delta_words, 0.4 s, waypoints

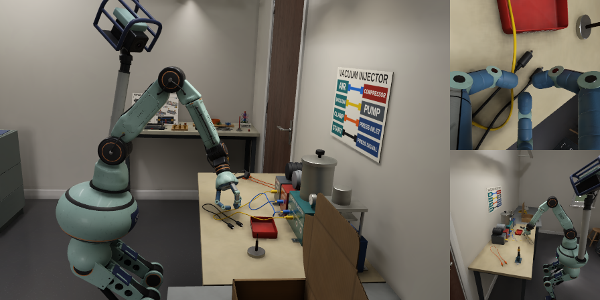R 60 584 1327, 30 75 -58, -59 -33 -73, 20, tips 0 -18 133, 15 9 133, -16 9 132. Base. Camera 1439, 1 25 97, 100 -4 0

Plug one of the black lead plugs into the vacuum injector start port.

R right 13 up 1 near 24 tipaway 0 open 1t500500499i500500500m500500500 B500500500
